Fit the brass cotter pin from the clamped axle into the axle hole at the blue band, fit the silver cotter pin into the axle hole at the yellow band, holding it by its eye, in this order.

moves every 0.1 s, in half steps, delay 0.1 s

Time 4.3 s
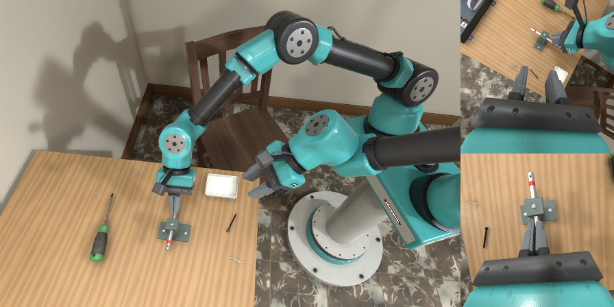C556 R469687328494578438400500510002 L516644324433572481473500596034

R500496500
R500490500500500500507
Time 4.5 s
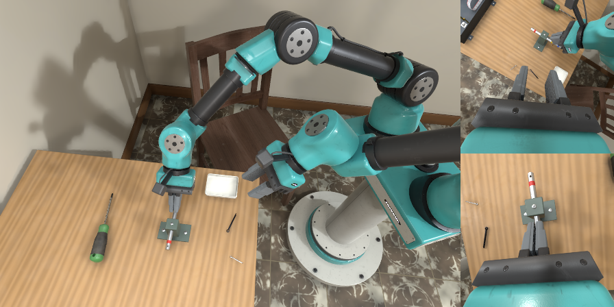C556 R469687328494578438400500510002 L516644324433572481473500596034

R500482500
R500476500
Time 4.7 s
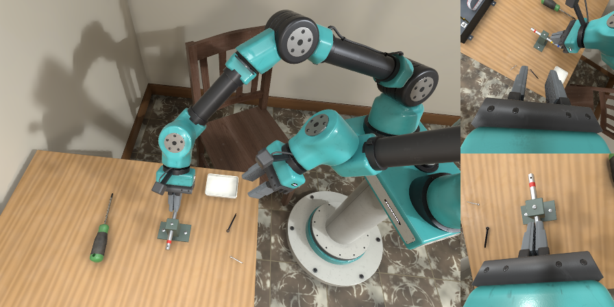C556 R469686328494578438400500510002 L516644324433572481473500596034

R500472500
R499470498
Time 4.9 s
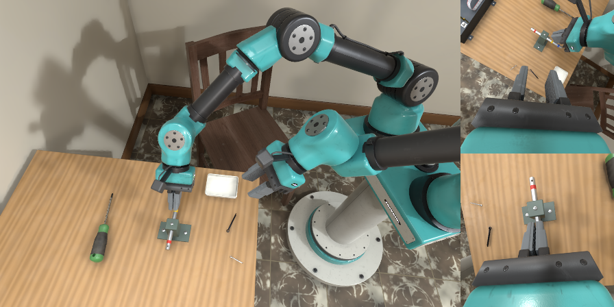C556 R469683328494578438400500510002 L516644324433572481473500596034

R499470498
R498472501
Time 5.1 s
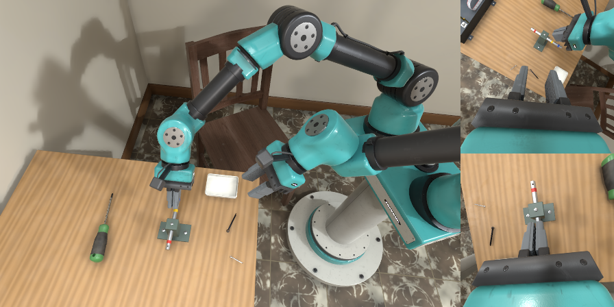C556 R469680327494578438400500510002 L516644324433572481473500596034

R500478507
R502484513
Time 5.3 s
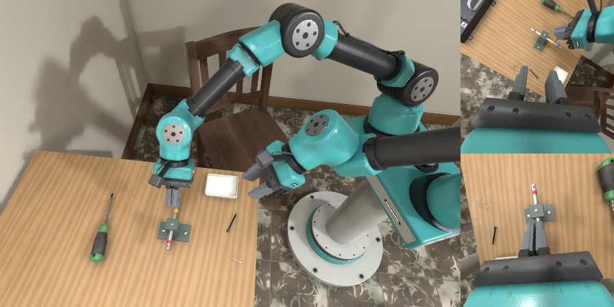C556 R469677328494578438400500510002 L516644324433572481473500596034

R503488520
R502494526
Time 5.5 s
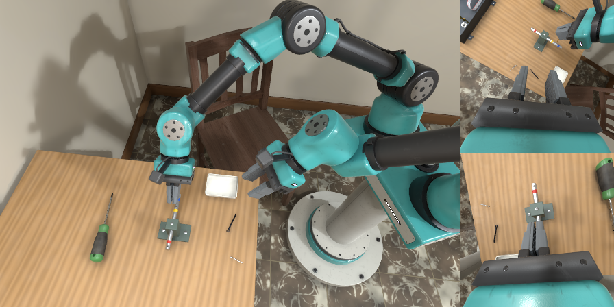C556 R469675329494578438400500510002 L516644324433572481473500596034

R502498526
R502504523
